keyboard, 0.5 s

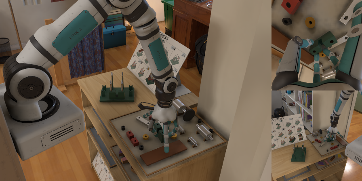R 111 794 875, 0 100 0, 94 0 34, 41, tips 0 -29 147, 113 -36 129, 17 23 147, -17 23 147, -110 -36 132. Base. Camera 842, 0 55 83, 100 1 0

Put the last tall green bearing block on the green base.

> f1 x10 thumb 0 6 0 middle -2 -3 0 ring 2 -3 0 little 1 1 1
